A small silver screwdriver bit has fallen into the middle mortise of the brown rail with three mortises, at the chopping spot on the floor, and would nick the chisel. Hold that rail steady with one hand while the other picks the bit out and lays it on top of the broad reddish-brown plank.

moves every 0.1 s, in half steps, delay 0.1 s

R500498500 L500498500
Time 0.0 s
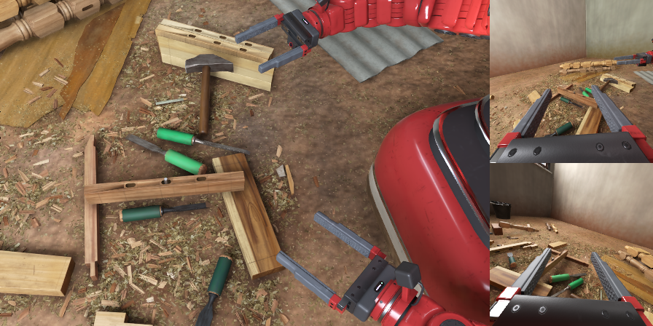C553 R506666442415507448448490585080e608648457 L525663339426507567567500574080e624654299

R496500496501498499500 L488500505500496500500
R491504490503496497500 L471500513500492500500
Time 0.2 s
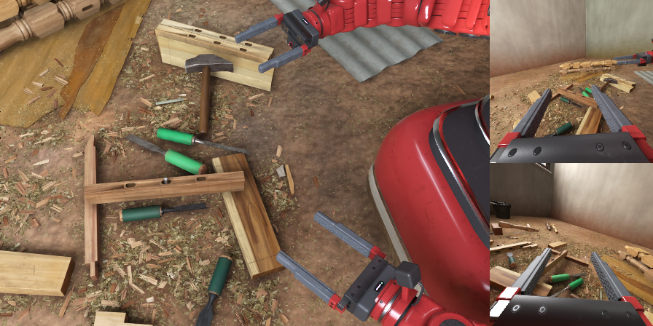C553 R506667442415507448448490585080e608648457 L524663339426507567567500574080e624654299

R480510481507492493500e474498502 L444504524500484500500
R471516475509490489500 L418506532500478500500
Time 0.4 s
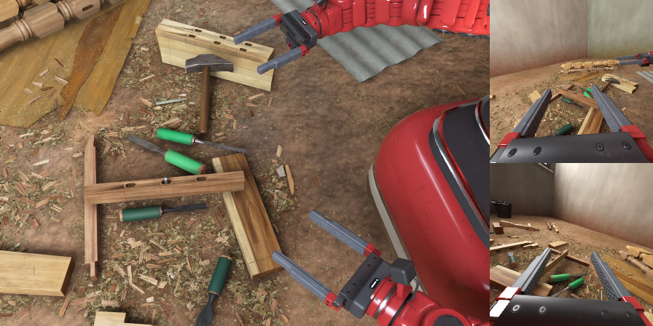C553 R505667441416509447446490584080e606648458 L521663341424507565565500576080e622655301

R462520467512488486500 L396512535500472500500
R458524463515484484500 L382518537499468499500
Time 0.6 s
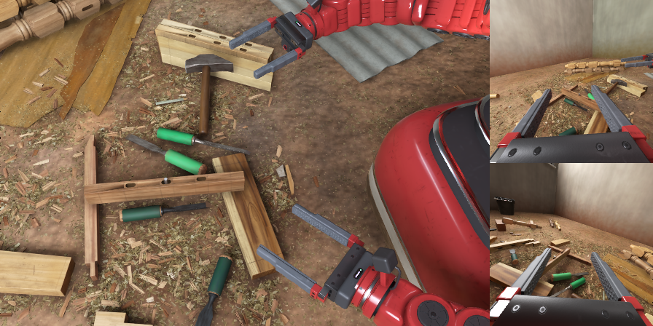C553 R502669438418514444443490581080e603647458 L512664344420507559559500580080e617656304

R455526460515484484500 L376530540496466496500
R454528458516484482500 L375538541493466490500
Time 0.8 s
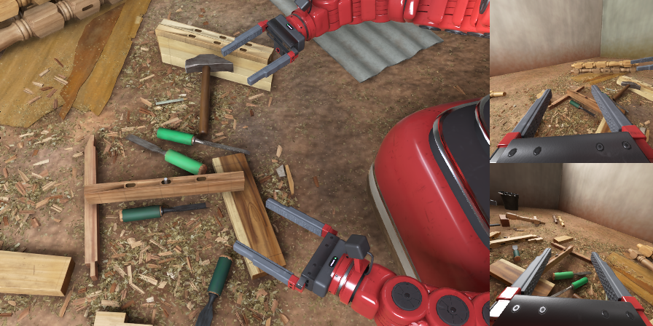C553 R498671435422520441438489578080e597646459 L502667347415508552552499585080e610658309

R459526461514486482500 L386540539492468488500
R466520466512488486500 L405540532494472487500
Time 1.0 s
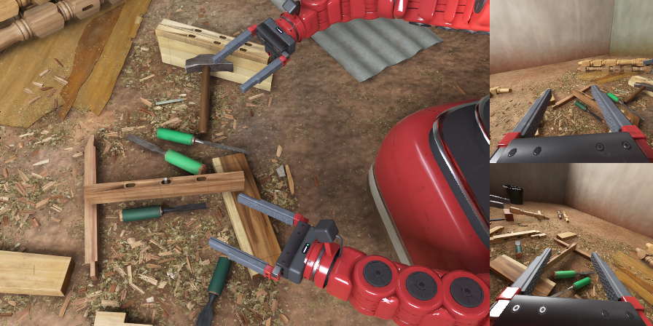C553 R495674432426526439434489575080e592644460 L492670350411511545545499589080e602658313

R473516473510490488500 L422536528494476487500
R476514476509490489500 L431536525495478488500
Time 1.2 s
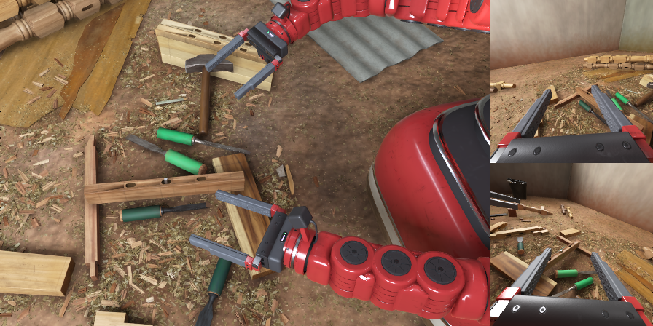C553 R492676429429531437432489572080e588643460 L485673353409515539539499592080e596657315

R476514476509490489500 L435534524495478488500
R474514475508490490500 L437532525495476488500
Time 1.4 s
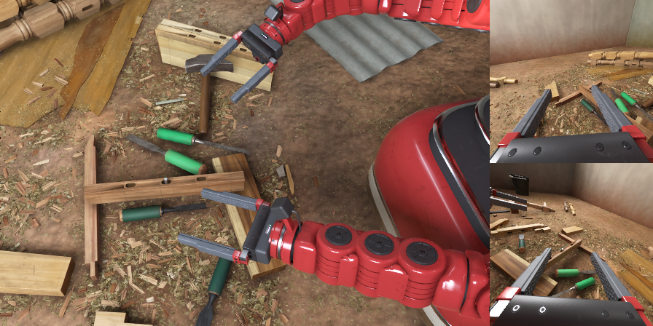C553 R490677427431534436429490570080e584642459 L481676355408519534534499594080e590654316

R476516476510490491500 L435536524494476487500
R474518475510490491460 L435540530494474484467
